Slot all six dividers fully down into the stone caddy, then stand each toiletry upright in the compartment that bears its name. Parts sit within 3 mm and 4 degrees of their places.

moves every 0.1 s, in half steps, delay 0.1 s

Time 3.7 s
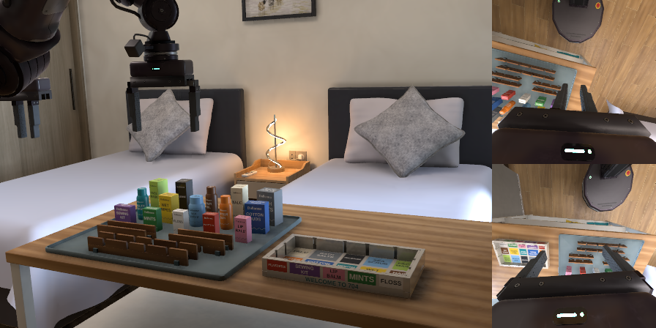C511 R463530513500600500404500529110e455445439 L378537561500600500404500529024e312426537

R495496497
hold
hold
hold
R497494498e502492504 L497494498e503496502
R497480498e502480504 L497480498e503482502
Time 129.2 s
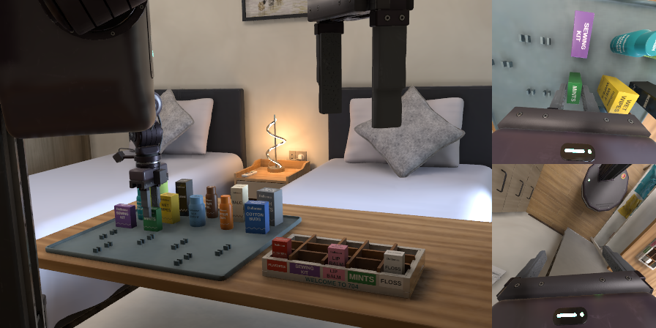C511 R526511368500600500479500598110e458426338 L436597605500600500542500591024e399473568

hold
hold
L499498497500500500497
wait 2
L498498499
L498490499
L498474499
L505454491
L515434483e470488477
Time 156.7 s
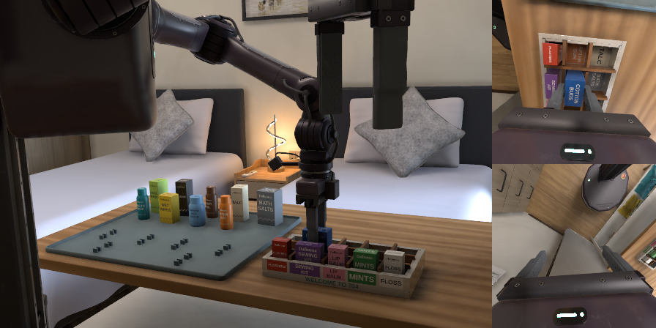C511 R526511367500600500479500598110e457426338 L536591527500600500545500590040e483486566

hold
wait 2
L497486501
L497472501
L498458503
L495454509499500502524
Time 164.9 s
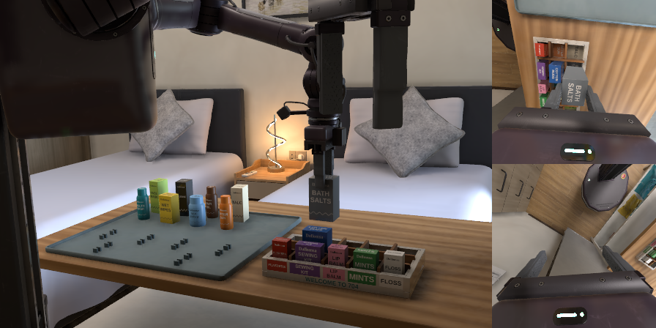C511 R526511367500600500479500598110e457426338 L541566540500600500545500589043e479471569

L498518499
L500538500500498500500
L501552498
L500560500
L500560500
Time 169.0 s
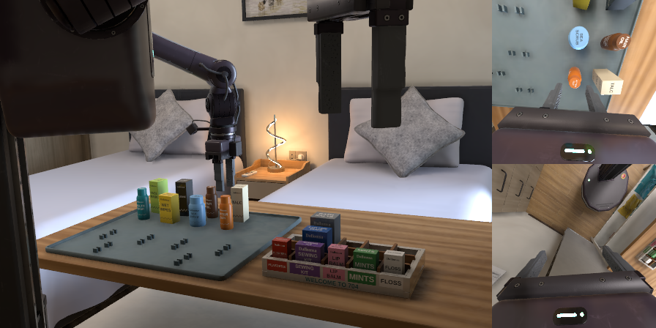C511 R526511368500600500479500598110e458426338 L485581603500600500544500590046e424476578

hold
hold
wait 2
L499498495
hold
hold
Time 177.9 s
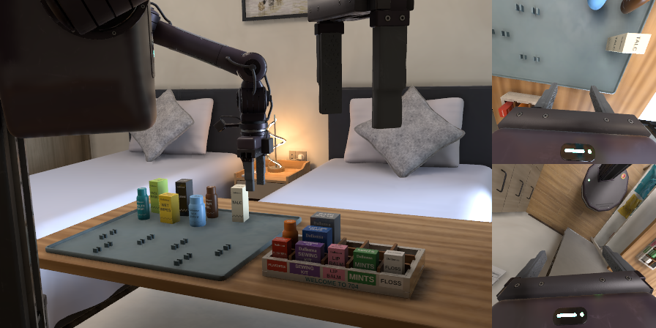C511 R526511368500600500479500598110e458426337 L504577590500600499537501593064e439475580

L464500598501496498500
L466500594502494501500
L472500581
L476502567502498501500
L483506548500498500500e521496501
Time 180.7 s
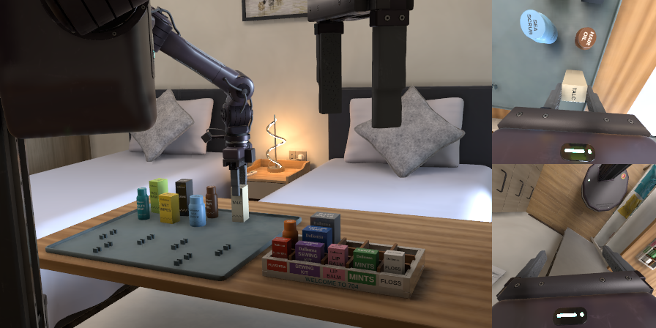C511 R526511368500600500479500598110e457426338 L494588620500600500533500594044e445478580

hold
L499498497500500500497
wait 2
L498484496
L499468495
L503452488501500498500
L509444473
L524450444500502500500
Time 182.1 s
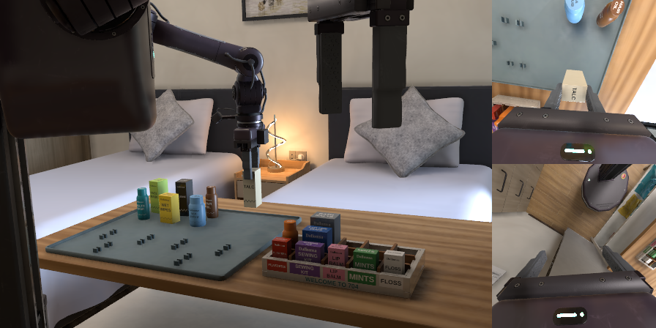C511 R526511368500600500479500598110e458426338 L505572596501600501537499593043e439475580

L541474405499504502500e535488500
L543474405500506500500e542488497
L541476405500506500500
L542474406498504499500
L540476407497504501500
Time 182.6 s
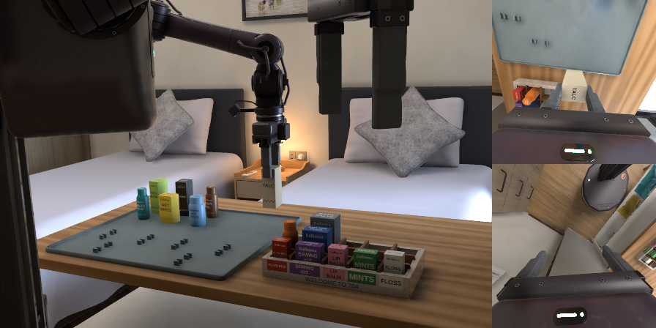C511 R526511368500600500479500598110e458426337 L516566573500600502541498591043e447473580

L538478411499504502500
L536480421500504500500
L528486435500504500500e549488488
L519496453e539490489
L512502468498502499500
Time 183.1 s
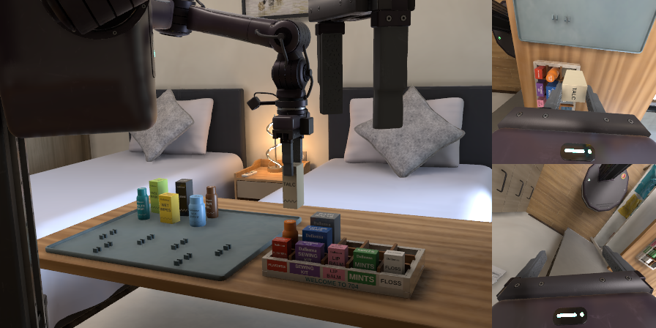C511 R526511367500600500479500598110e458426337 L526561550500600501544499590043e462470577

L505502484
hold
hold
hold
hold
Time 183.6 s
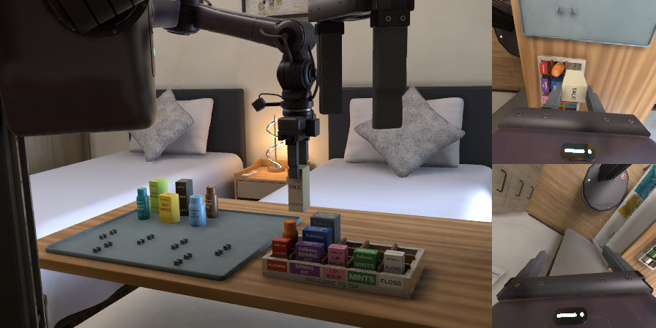C511 R526511367500600500479500598110e458426337 L528561546500600500545500589043e465470576

hold
L497498501
L496500502
hold
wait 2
L498508499
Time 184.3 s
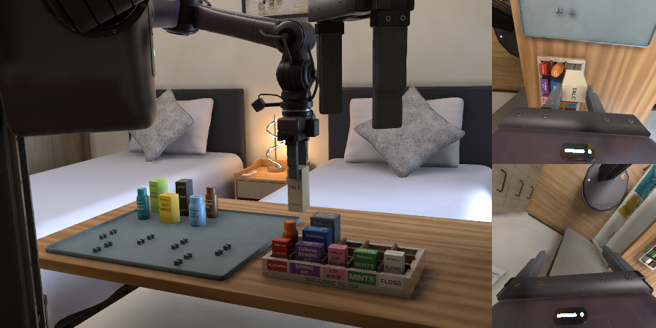C511 R526511367500600500479500598110e458426337 L528561546500600500545500589043e465470576

L498522499
L498542499
L500560500
L500570500
L497570501
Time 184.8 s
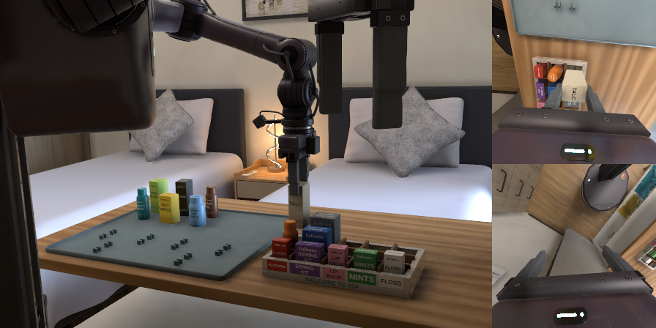C511 R526511367500600500479500598110e458426337 L529575546500600500545500589043e468475575

L497556501e516516493
L498540499e516508493
L498524499
L496514500500500500507
L497508501
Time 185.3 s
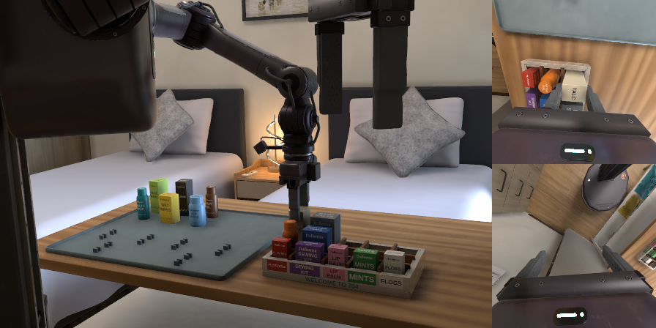C511 R526511367500600500479500598110e457426338 L528586546500600500545500589043e471478574

L500504500
L500502500
hold
hold
hold
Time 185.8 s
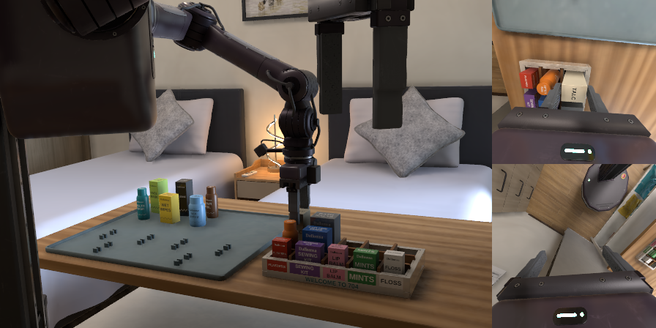C511 R526511367500600500479500598110e457426338 L529587546500600500545500589050e472478573

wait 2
L497482501
L497468501
L497460501
L491462504500500500506
L475474522
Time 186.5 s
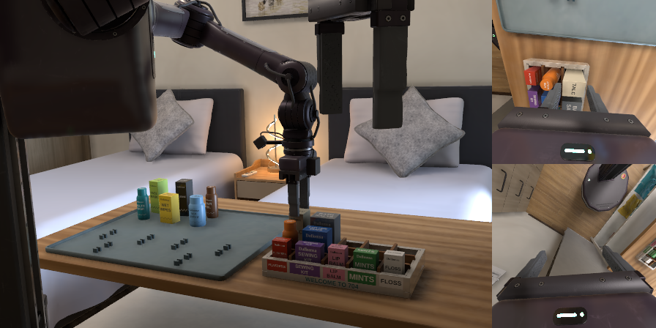C511 R526511367500600500479500598110e457426338 L528580547500600500545500589050e468476575

L456486541
L439496562
L427502575
L420504578
L421504576
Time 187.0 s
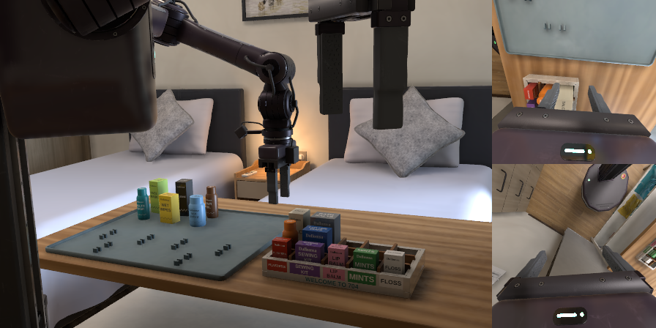C511 R526511367500600500479500598110e457426338 L516578560500600500545500590056e452475579

L423504577
L424504576
L424502576500498500500
L423502577
L423504577
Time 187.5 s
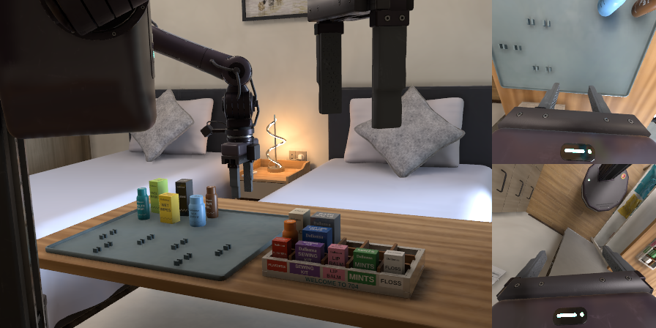C511 R526511368500600500479500598110e458426338 L493579583500600500544500590056e425476578

L423504577
L424502576e454504484
L425502574e459506482
L436504564
L446506554
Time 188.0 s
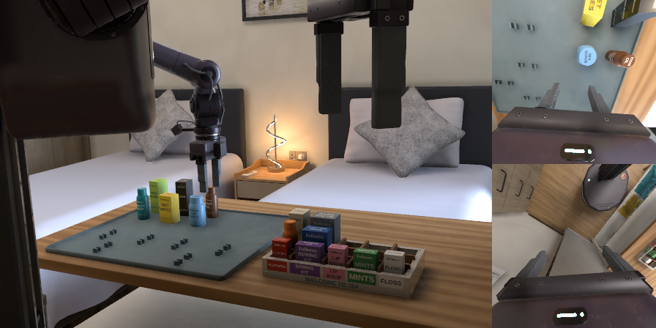C511 R526510368500600500479500598110e458425337 L472580605500600500544500590056e413477575

L459510536
L475510522
L487504511
hold
L499498497
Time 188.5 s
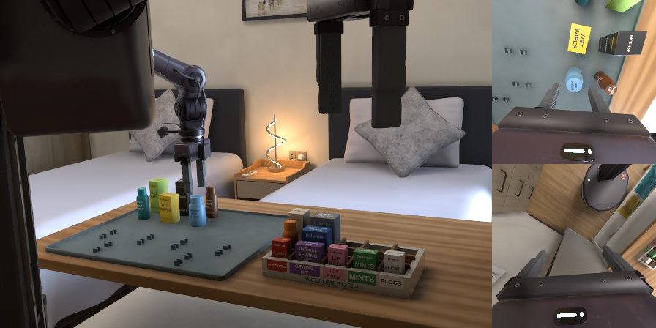C511 R526511368500600500479500598110e458426337 L464583613500600500544500590056e412476575

hold
hold
hold
L499498497
L500498496
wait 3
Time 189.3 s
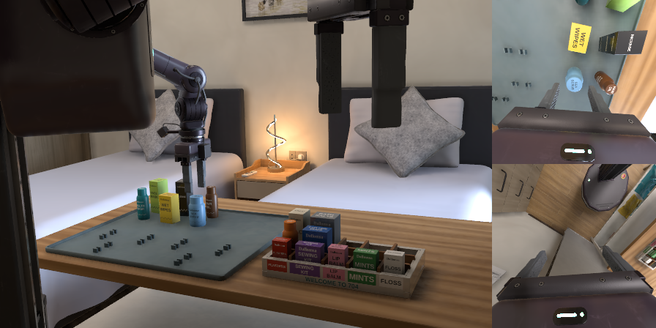C511 R526511368500600500479500598110e458426337 L465583612500600500544500590056e412476575

L499504497501494498500
L499512497501490498500
L498520499500488500500
L500524500500488500500
L498524499502492501500
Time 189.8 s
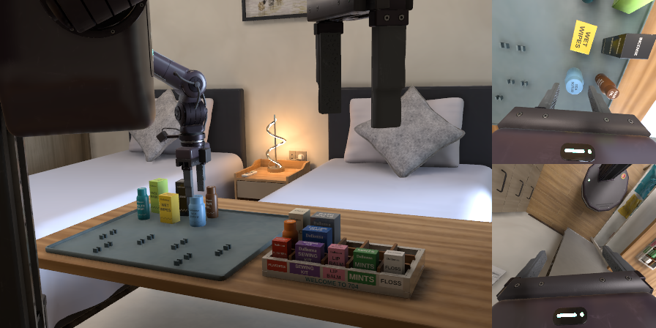C511 R526511368500600500479500598110e458426337 L465587613501600500536500593056e415476576

L498520496502498501477
L499514497
L499508497
L499502497
hold
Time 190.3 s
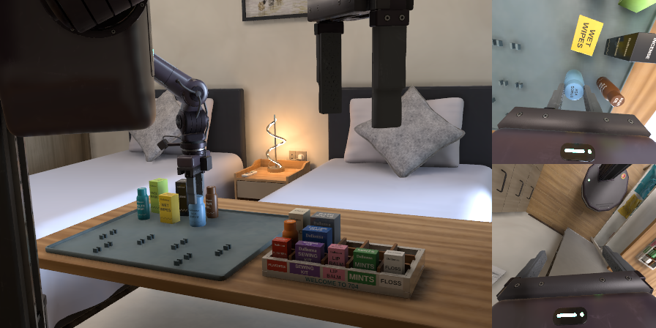C511 R526511368500600500479500598110e458426337 L465591612500600501535499594035e417476576

hold
L498500499500500500497
L498500499500500500497
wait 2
L497484498
L497464498
L499434497
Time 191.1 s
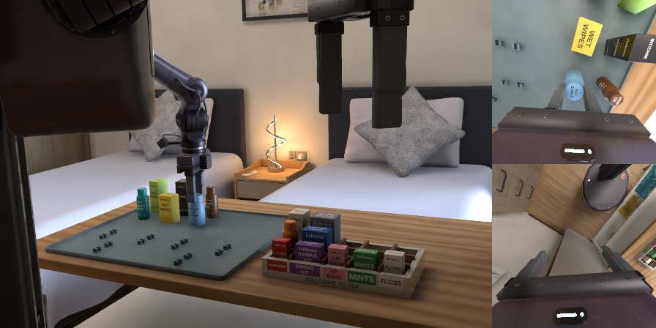C511 R526511368500600500479500598110e458426337 L465588612500600501535499594035e415476576

L500412496
L509406489
L521412480
Re502500501 L538428467e502486501
Re502502501 L553446455500502500500e518480509
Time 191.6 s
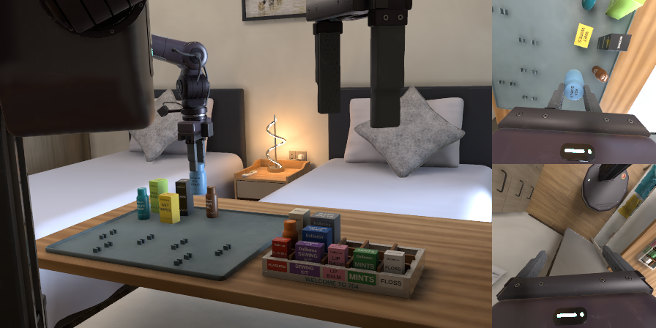C511 R525511368500600500479500598110e458426337 L468566610500600501535499594035e408476573

L566466442e530488511
L577478434
L580488429500502500500
L583494429500504500500
L581498427
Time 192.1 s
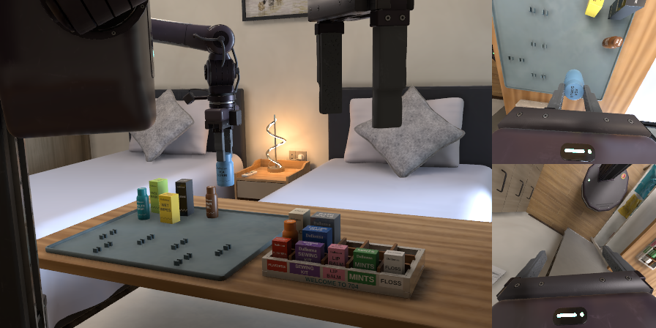C511 R526511368500600500479500598110e458426337 L488560593500600501537499593035e417473576

L581498427498502499500
L583498429
L582498430500502500500
L583498429500504500500
L583498429e591502496
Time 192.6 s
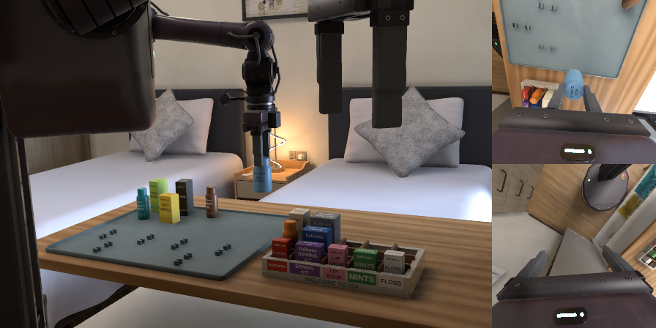C511 R526511368500600500479500598110e458426337 L512560574500600501539499592035e438476580

L581498427499502497500e597490491
Re504496500 L581496427501504498500e600478481
Re503498502 L580496429e604470471
L582496430500502500500e602464463
L582496430498502499500e598462454
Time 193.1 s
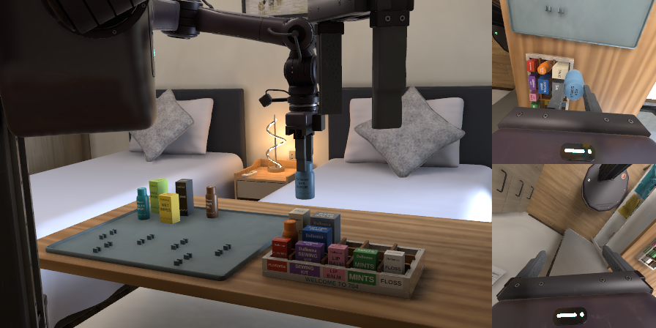C511 R526511367500600500479500598110e457426338 L535560554500600501541499591035e465472576

L582498430498502499500e597470444
L581502432501504498500e595488436
L578508433
L570522437
L563536447500502500500
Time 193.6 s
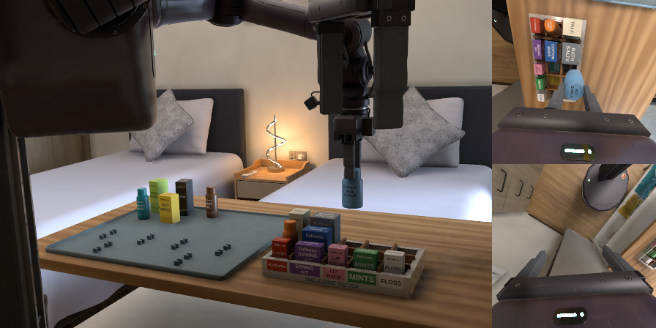C511 R526511367500600500479500598110e457426338 L558561535500600501544499590035e490467561

L544550461
L528558477
L511550490
L501536498
L498518503
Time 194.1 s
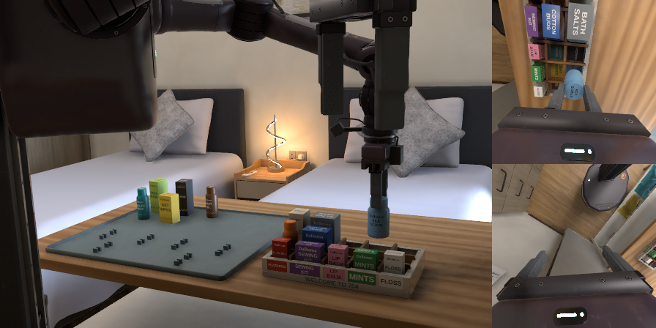C511 R526511367500600500479500598110e457426338 L568575527500600501544499590035e503475547

L497504501
hold
hold
hold
hold
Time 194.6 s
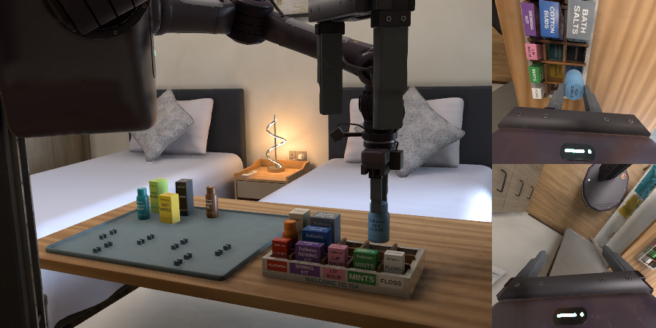C511 R526511367500600500479500598110e457426338 L568577527500600501544499590035e503477547

L495498504
L494498506
hold
hold
L497506501
L498516499
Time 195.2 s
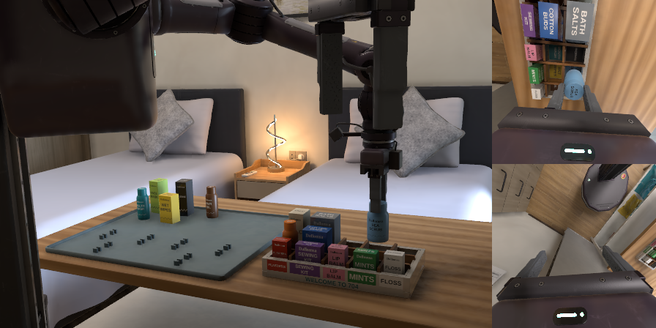C511 R526511367500600500479500598110e457426338 L568577527500600501544499590035e503477547

L498530499
L497540501
L497538501e508520484
L496530500e509514485
L497520501
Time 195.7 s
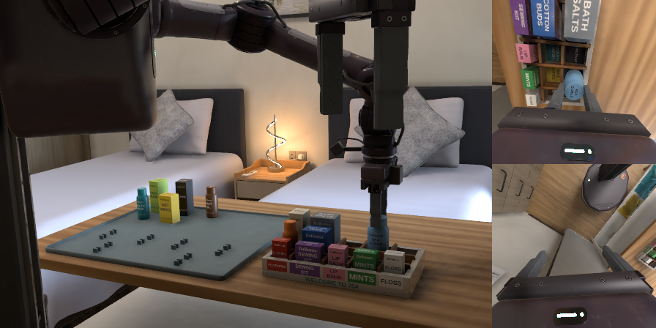C511 R526511367500600500479500598110e457426338 L568586527500600501544499590035e504482544

L497512501500502500511
L496506502
L496504502
hold
hold
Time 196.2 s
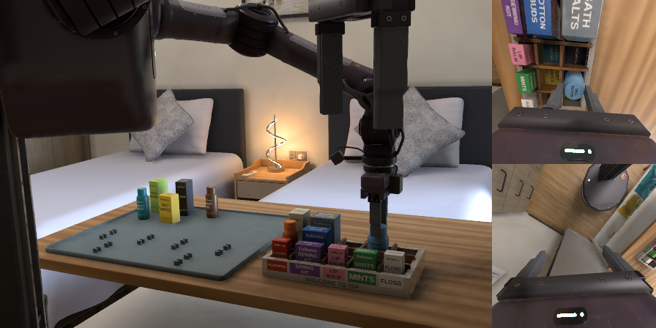C511 R526511367500600500479500598110e457426338 L568589527500600501545499589046e505483543

hold
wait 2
L497484501
L496466502
L492456505
L483454509498500499518
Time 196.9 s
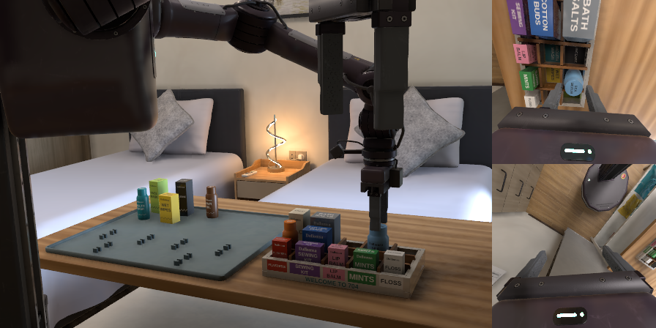C511 R526511367500600500479500598110e457426338 L567583527500600501545499589046e503480546

L460466527498510499500
L437480551500524500500
L420494564500530500500e442474565
L413498567500532500500
L410500567500534500500
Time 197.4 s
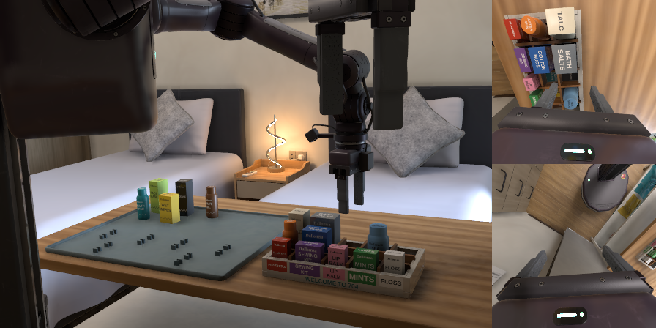C511 R526511367500600500479500598110e457426338 L553578539501600501560499580064e493474559

L411500566499534502500
L411502566499534502500
L411502566500534500500
L411500566500534500500e409508539
L411500566500534500500e404520531
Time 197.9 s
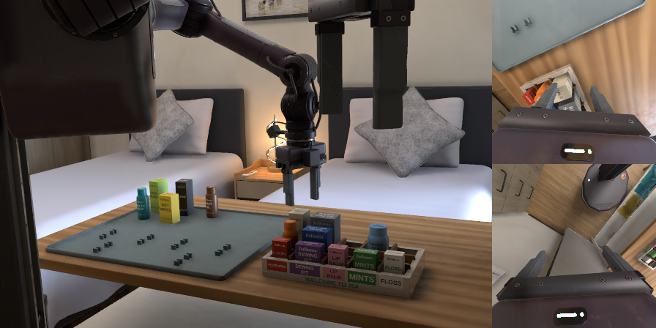C511 R526511367500600500479500598110e457426338 L529579557501600500583499556064e469471574

L410500567500534500500e402516523
L411500566500534500500
L413500567502534501500
L413502567502534501500
L414500565500534500500
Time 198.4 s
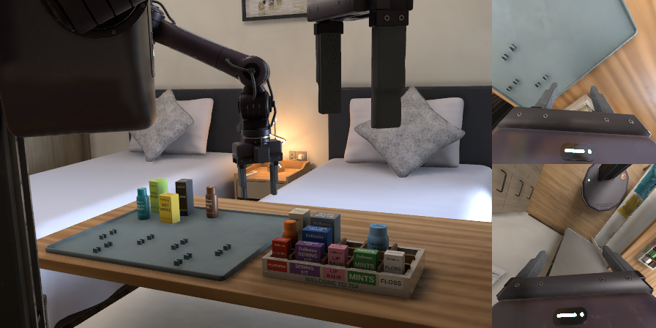C511 R526511368500600500479500598110e458425338 L502579578501600500597499523064e436475580

L412500564500536500500
L411500566500536500500
L411500566502534501500e428514480
L411500566502534501500
L414500565500534500500
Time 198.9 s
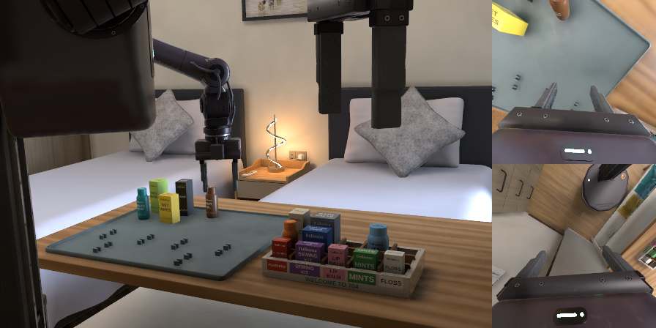C511 R526511368500600500479500598110e458426338 L478580596501600500600499490064e414478575

L412500564500534500500
L412500564500536500500
L412500564502536501500e468502483
L415500563503532499500
L426504553500528500500
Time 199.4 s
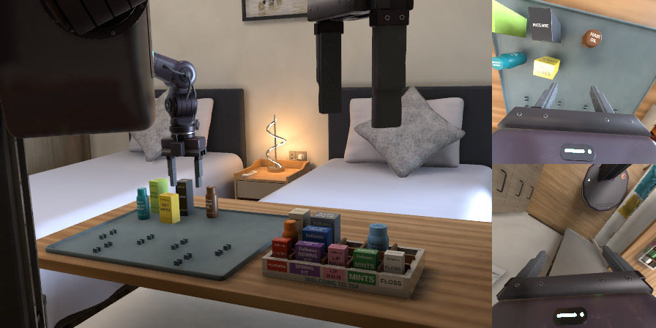C511 R526511368500600500479500598110e458426338 L456580613501600500592499462064e406478571

L440508545500524500500
L458514531502516501500
L475516518502508501500
L490508505
hold
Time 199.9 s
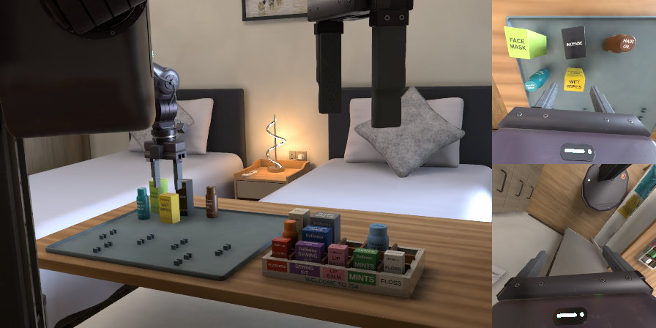C511 R526511368500600500479500598110e458426338 L444584623500600499585499448064e406477572

L498498496
hold
hold
hold
L500498496
L501498494
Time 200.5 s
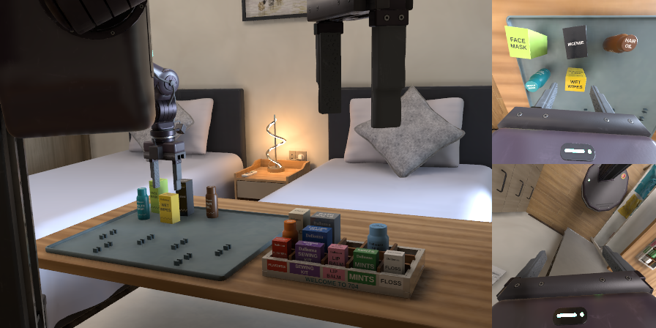C511 R526511368500600500479500598110e458426338 L444584623500600500585500448064e405477571

hold
L499498497
hold
hold
L498506499
L499516497
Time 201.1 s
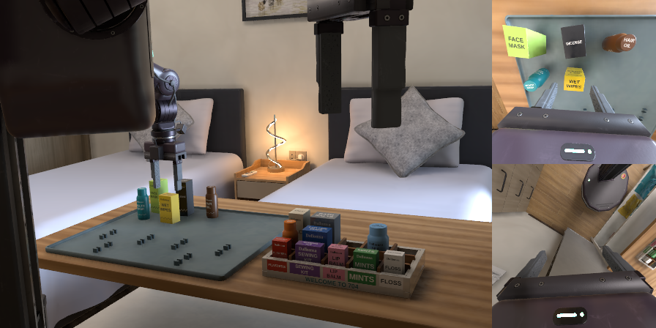C511 R526511368500600500479500598110e458426338 L444584622500600500585500448064e405477571

L499526497503498499500
L500532500
L500526500500500500500
L498518499500500500477
L499512497
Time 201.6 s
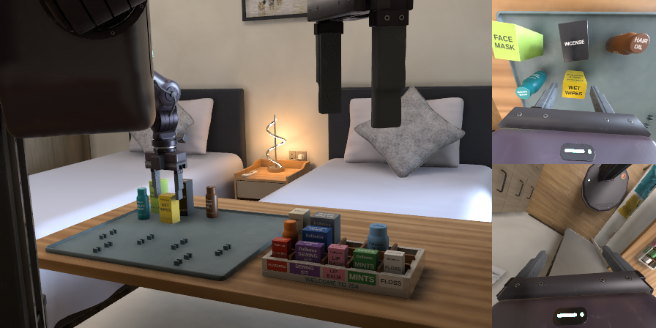C511 R526511368500600500479500598110e458426338 L445591623500600500586500449064e410477574

L498506496
hold
hold
L498498499500500500496
hold
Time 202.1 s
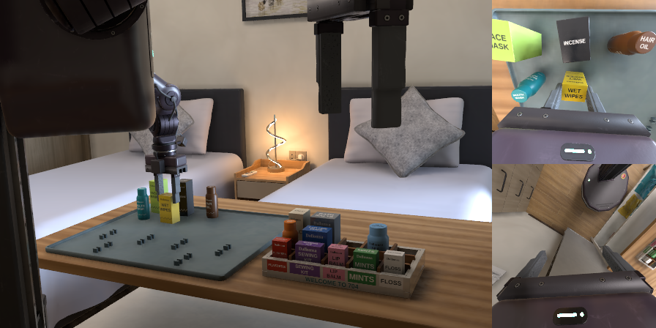C511 R526511368500600500479500598110e458426338 L444593622500600500586500449043e410477574

hold
L499498497
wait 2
L498484499
L499466497
L498438496
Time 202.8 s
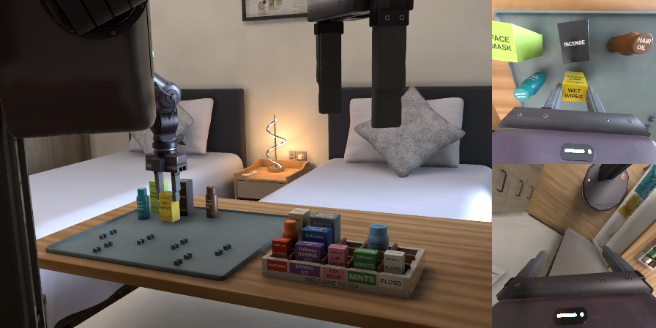C511 R526511368500600500479500598110e458426338 L445591623500600500586500449043e410477573

L499414495
L506408490
L516414482
Re502498501 L531428467e490472494
L546444455e503462499
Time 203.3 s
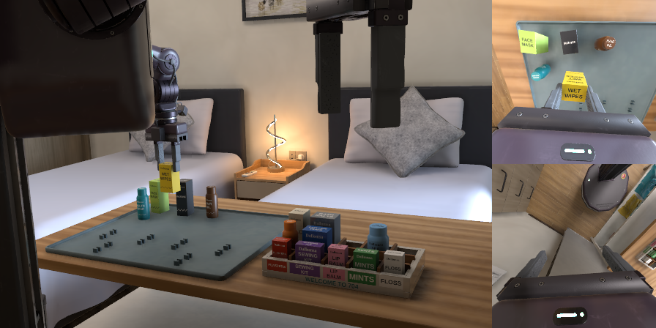C511 R526511368500600500479500598110e458425338 L448567619500600501586500449043e401472569

L561462441500498500500
L572476431
L575486426498498499500
L575494426
L575498426500498500500
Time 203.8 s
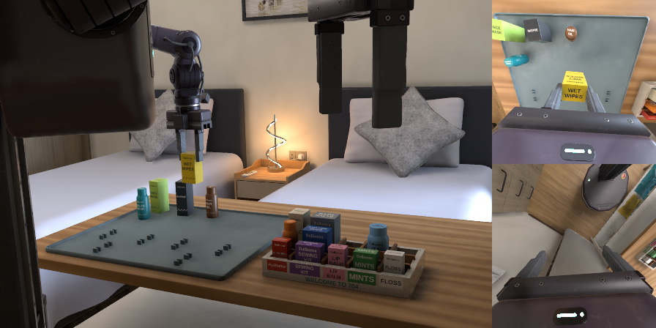C511 R526511368500600500479500598110e458425338 L468561601500600500587500450043e405470571

L577498427
L577498427
L577498427500498500500
L578498425
L575498426498498499500
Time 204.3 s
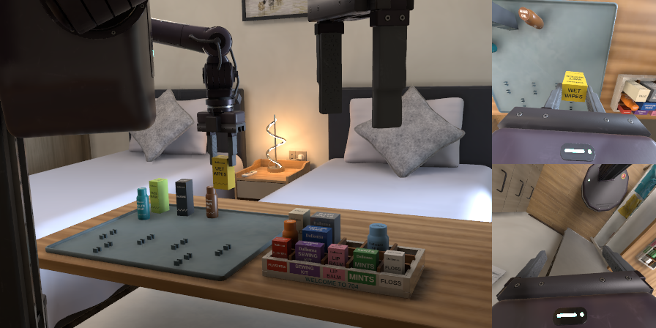C511 R526511368500600500479500598110e458425338 L490561581500600501587500451043e420473577

L575498426
L577496427
L577496427500498500500
L577498427e594514503
L577498427e598506496
